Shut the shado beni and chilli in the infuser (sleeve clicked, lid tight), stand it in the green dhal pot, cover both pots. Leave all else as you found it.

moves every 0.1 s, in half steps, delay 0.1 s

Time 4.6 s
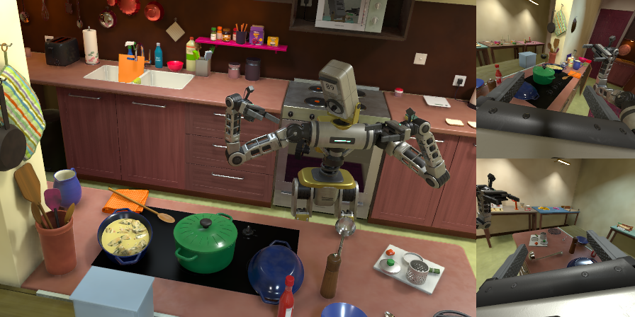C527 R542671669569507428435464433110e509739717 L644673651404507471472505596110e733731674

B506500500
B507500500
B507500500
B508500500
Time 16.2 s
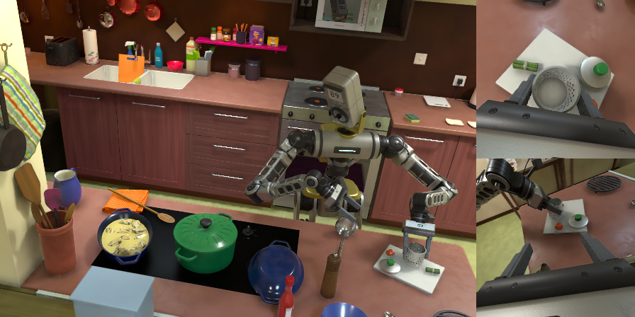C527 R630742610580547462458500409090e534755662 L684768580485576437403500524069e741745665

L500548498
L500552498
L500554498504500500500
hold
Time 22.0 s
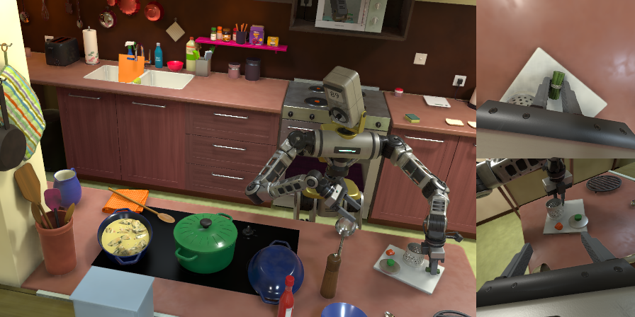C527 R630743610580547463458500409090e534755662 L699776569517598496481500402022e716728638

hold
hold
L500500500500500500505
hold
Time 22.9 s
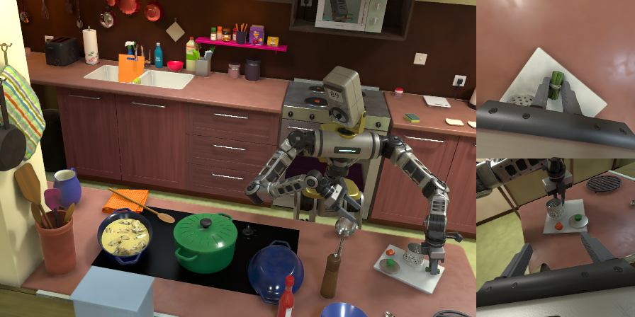C527 R630743610580547463458500409090e534755662 L699776569517598496481500402021e716728638

hold
hold
hold
L500478500502500502500
L498452500502500506500
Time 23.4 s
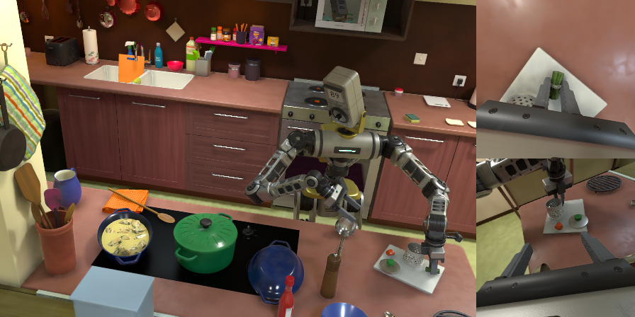C527 R630743610580547463458500409090e534755662 L699775569517598497481500402019e716728638

R500500500 L496428500500500508500
L496416504502500510500
L478420522502500512500
L458438542502500514500e526472506
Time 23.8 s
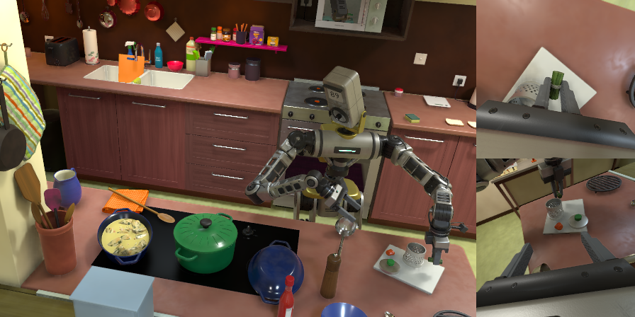C527 R630743610580547463458500409090e534755662 L697759570510599498481500402019e718721637

L446468556502500514500e538474514
L444494560504500512500e538478518
L460518544504500508500e526492514
L480532522e514506510
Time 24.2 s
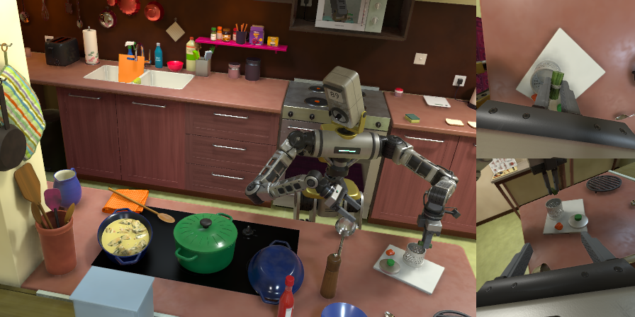C527 R630743610580547463458500409090e534755662 L686754582502600499481499402019e725717640

L492538508e506516506
L498540502e504514504
L498550500500500502500e504518504
L498556500e504524506
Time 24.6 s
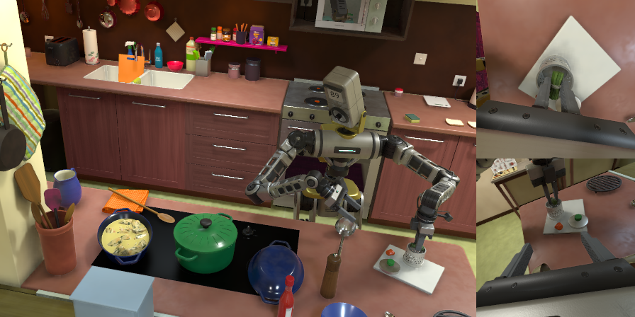C527 R630743610580547463458500409090e534755662 L685761583501600500481500402019e726719641

L500554500e500526504
L500544500
L500524500
L500508500
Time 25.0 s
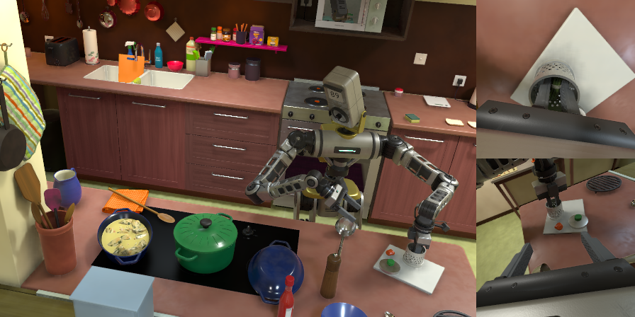C527 R630742610580547463458500409090e534755662 L685772583500600500481500402019e726724642

hold
hold
L500500500500500500504
hold
hold
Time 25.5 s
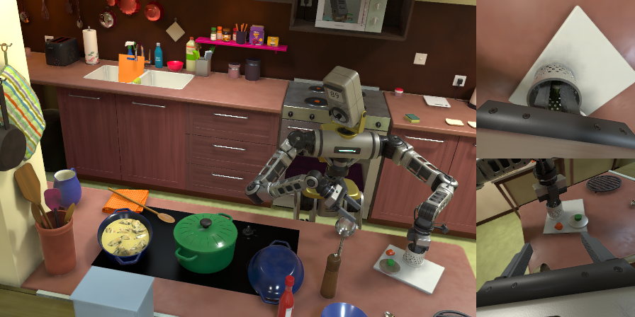C527 R630743610580547463458500409090e534755662 L685773583500600500481500402023e726724642

hold
L500486500
L500462500
L498438502498502498500
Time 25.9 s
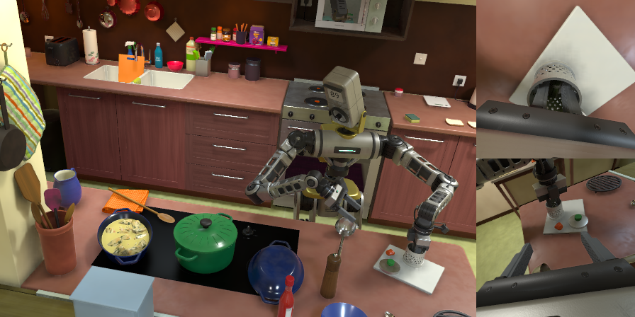C527 R630743610580547463458500409090e534755662 L685772583500600500481500402023e726724642

L496420506496508494500
L488430512492520488503
L478462518486532482500
L472490520482540476500
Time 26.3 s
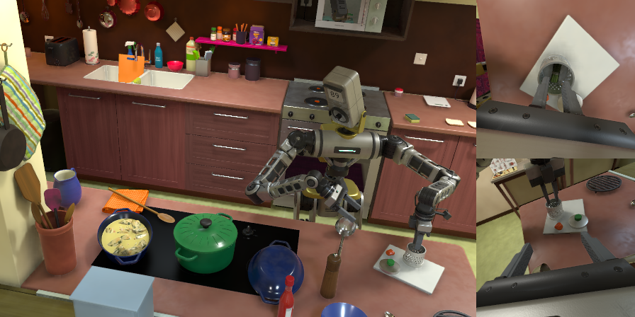C527 R630743610580547463458500409090e534755662 L683756585506600494471496404026e726717641

L470500520482544476500
L470502520482544476507
L470502520480544476500
L470502520480544476500
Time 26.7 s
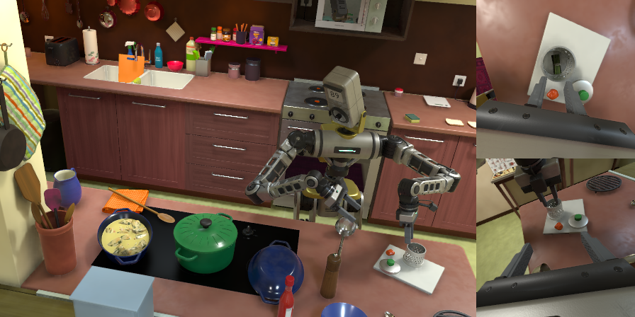C527 R630743610580547463458500409090e534755662 L677756589518596478444492417033e726716641

L468502520480544474500
L468500518482542476500
L468498518482542476500
L470500516484536480500
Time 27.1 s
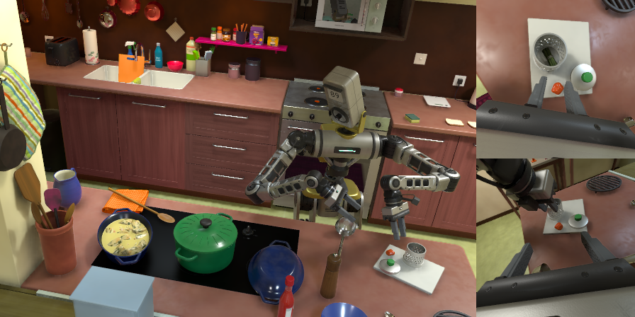C527 R630743610580547463458500409090e534755662 L669756594525586455417495445033e724715640

L476500514488528484500
L486500508492518490500
L494500504
hold
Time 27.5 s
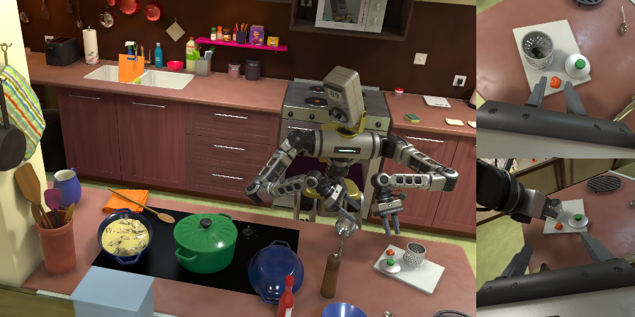C527 R630743610580547463458500409090e534755662 L665756596524579443408500461033e723714639

hold
L500522492500500500506
L502546484
L502564480
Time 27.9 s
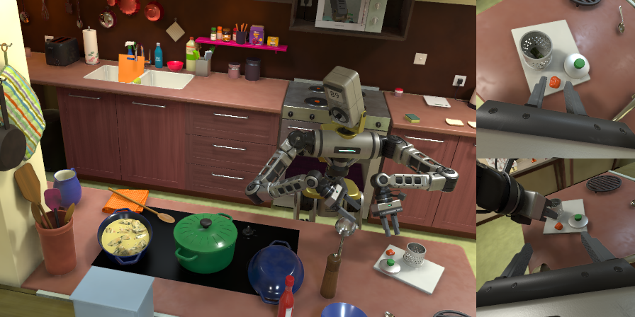C527 R630742610580547463458500409090e534755662 L665758596524579443408500462033e723715639

L502570478
L502562484
L500546492e496514500
L500524498
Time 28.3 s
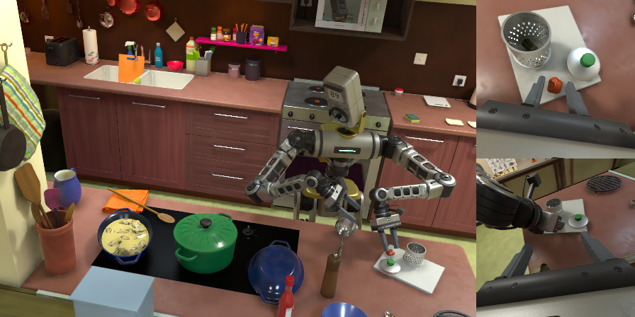C527 R630743610580547463458500409090e534755662 L665772592524579443408500462039e722722639

hold
hold
L500498500500500500497
L498498500500500500496
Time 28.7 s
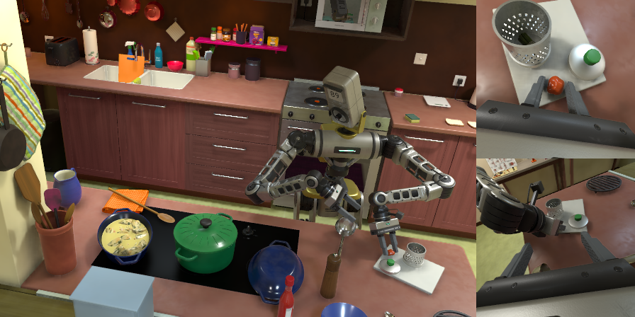C527 R630743610580547463458500409090e534755662 L665775591524579443408500462039e722722639

hold
L500500500500500500497
hold
L500500500500500500497
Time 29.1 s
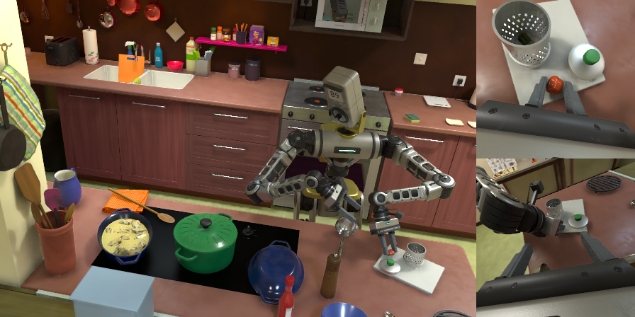C527 R630743610580547463458500409090e534755662 L665774591524579443408500462032e722722639

hold
L500500500
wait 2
L500480502508500504500
L498458504518500508500
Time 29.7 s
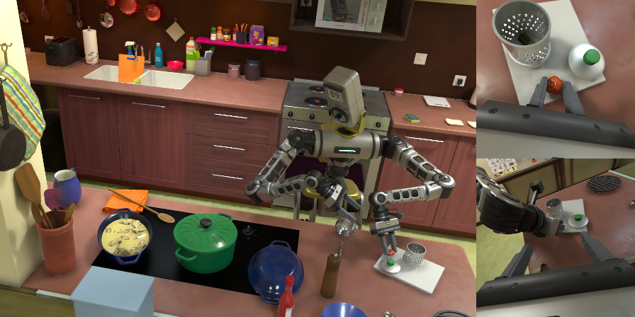C527 R630743610580547463458500409090e534755662 L665774591524579443408500462029e722722639

L498436504526500510500
L500424506530500512500
L508424502534500514500
L520436496536500514500
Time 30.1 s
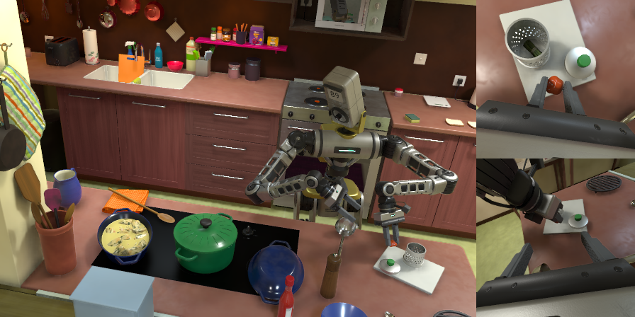C527 R630743610580547463458500409090e534755662 L665762592518589458408500462029e723716639

L542462484536500516500
L564486471534500516500
L574500465534500514500
L570506467530500512500
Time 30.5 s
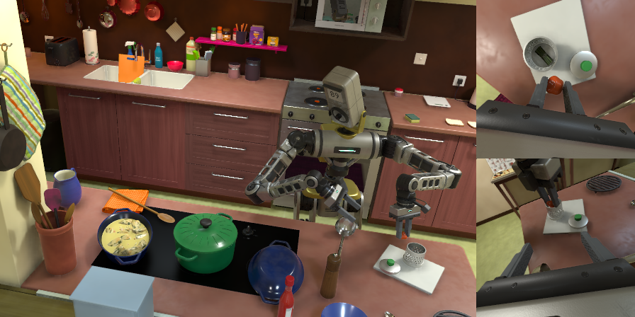C527 R630743610580547463458500409090e534755662 L674753589507598483408500462029e727712641

L548518478520500508500
L526530488510500504500
L510538496
L504542498
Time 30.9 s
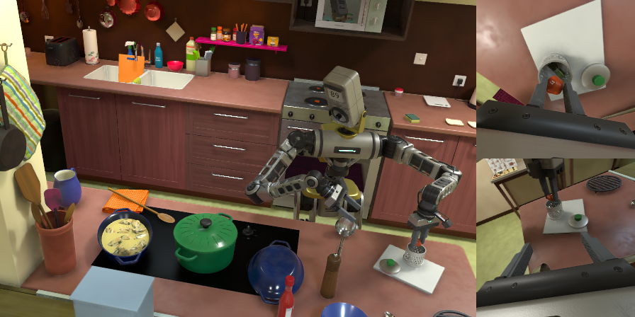C527 R630743610580547463458500409090e534755662 L684756584500600500408500462029e727713641

L502544500
L500544500
L500528500
hold
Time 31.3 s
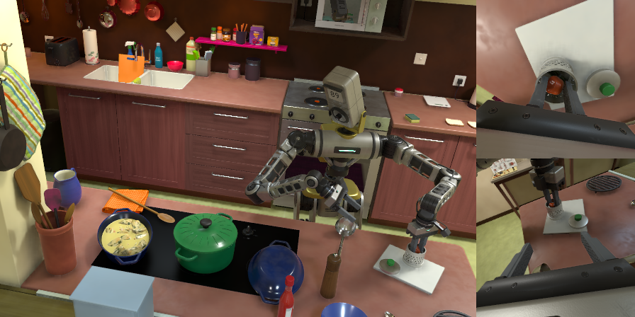C527 R630743610580547463458500409090e534755662 L685766584500600500408500462029e727718642

hold
hold
Re482478496
Re464452492
Re460440490
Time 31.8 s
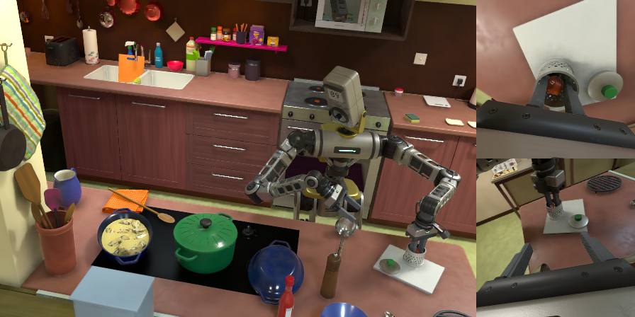C527 R630743610580547462458500409090e530750661 L685767584500600500408500462029e728718642

Re464440492
Re470442492
Re476442492
Re478444494
